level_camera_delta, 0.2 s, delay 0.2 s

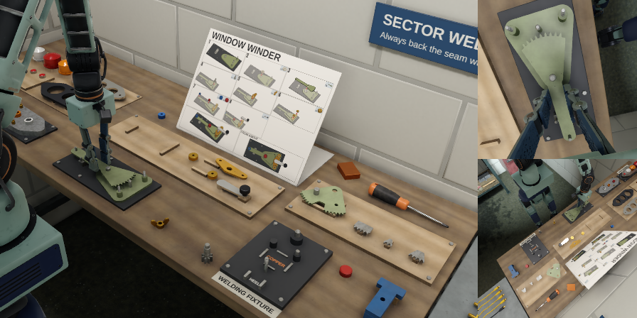R -319 755 1050, 0 100 0, -62 1 -78, 25. Base. Camera 798, 2 58 82, 100 -4 0

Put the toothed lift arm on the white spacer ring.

R500500500500500500510
